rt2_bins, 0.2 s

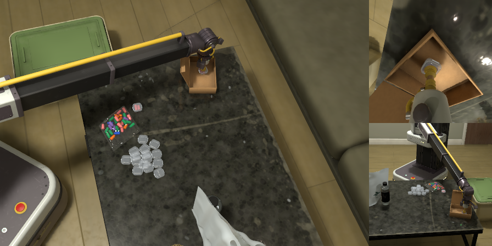R 581 869 19, 0 0 -100, 100 0 0, 0. Camera 917 -32 1359, -19 42 -89, 88 47 4

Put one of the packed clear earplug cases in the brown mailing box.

0 128 128 128 128 128 128 0
